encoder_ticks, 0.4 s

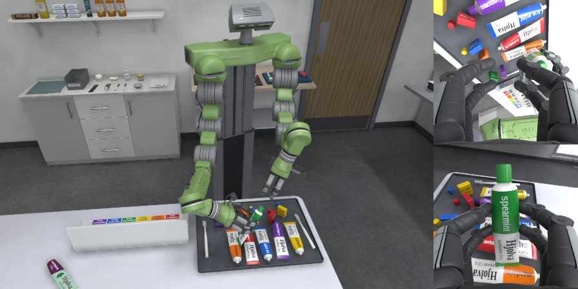R joints 32 11 48 42 115 -138 48, 572 -254 140, 26 83 -49, 97 -24 10, 31, tips 18 -24 146, 18 23 146, -18 26 146, -18 -26 146. L joints -30 30 39 59 87 -153 -118, 528 -156 214, -2 -39 -92, 73 -64 25, 28, tips 19 22 146, 18 -22 146, -18 -22 146, -18 21 146. Torso joints 778. Base. Camera 1247 -691 1005, -77 34 -55, 41 91 -1
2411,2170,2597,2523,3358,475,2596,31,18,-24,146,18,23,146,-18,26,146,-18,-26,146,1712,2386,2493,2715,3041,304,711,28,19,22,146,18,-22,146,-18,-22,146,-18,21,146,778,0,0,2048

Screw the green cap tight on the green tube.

2401,2295,2491,2593,3266,274,2418,16,18,-13,143,18,9,142,-18,7,140,-18,-6,140,1668,2238,2717,2575,2905,355,1213,28,19,22,146,18,-22,146,-18,-22,146,-18,21,146,777,0,0,2048
